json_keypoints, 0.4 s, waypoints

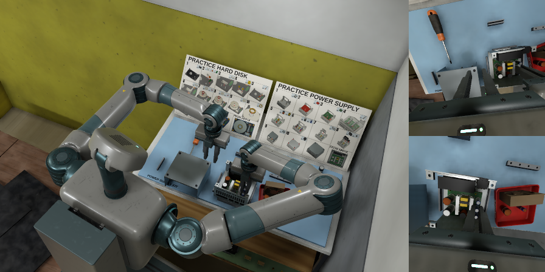R 500 -251 65, 0 -2 -100, 13 -99 2, 11. L 513 -75 143, 0 0 -100, 12 -99 0, 32. Base. Camera -365 -507 1496, 55 29 -78, 51 -86 4
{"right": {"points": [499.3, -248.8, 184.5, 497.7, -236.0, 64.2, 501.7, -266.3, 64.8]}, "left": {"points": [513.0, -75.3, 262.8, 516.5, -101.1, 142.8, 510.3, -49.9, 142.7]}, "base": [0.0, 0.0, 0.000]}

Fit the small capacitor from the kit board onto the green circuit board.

{"right": {"points": [499.7, -248.6, 173.8, 497.6, -237.9, 53.5, 501.2, -265.3, 54.1]}, "left": {"points": [513.6, -75.4, 262.4, 517.0, -101.2, 142.5, 510.7, -50.0, 142.4]}}
